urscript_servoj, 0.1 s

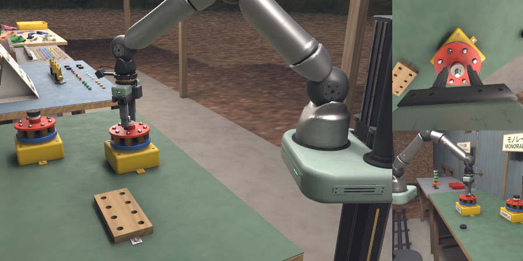R joints 5 39 -7 86 5 55 2, 616 -102 144, 0 0 -100, -27 -96 0, 46. Torso joints 524. Base. Camera 434 1013 527, -3 -94 -35, -100 3 0
servoj([0.0915, 0.6862, -0.1235, 1.5054, 0.0946, 0.9557, 0.0272])
rq_move(148)
set_torso([0.524])
set_base([0.000, 0.000, 0.0000])

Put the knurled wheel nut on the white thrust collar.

servoj([0.0911, 0.6839, -0.1238, 1.5046, 0.0942, 0.9583, 0.0277])
